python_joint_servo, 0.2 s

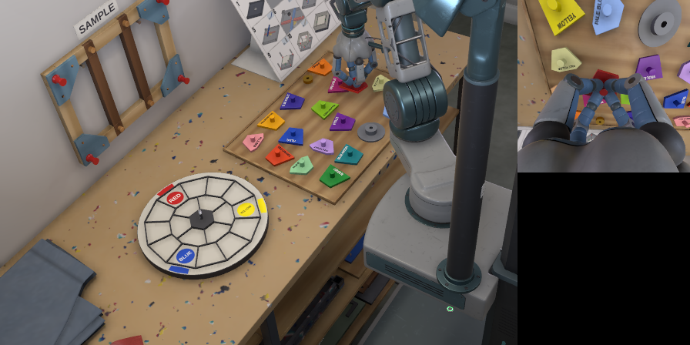R joints 41 -5 20 115 0 45 -84, 470 -318 85, 1 0 -100, 67 74 0, 10, tips 0 -14 156, 14 0 156, 0 14 156, -14 0 156. Torso joints 577. Base. Camera -376 1017 1388, 48 -50 -72, -80 -58 -13
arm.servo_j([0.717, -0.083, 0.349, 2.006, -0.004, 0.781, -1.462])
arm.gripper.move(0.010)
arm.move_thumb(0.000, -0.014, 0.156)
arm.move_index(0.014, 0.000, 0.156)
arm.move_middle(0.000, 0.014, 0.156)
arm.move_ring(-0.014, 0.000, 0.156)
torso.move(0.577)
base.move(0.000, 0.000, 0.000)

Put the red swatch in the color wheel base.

arm.servo_j([0.636, -0.106, 0.297, 2.051, -0.004, 0.792, -1.359])
arm.gripper.move(0.000)
arm.move_thumb(0.000, -0.009, 0.154)
arm.move_index(0.005, 0.000, 0.151)
arm.move_middle(0.000, 0.004, 0.151)
arm.move_ring(-0.005, 0.000, 0.151)
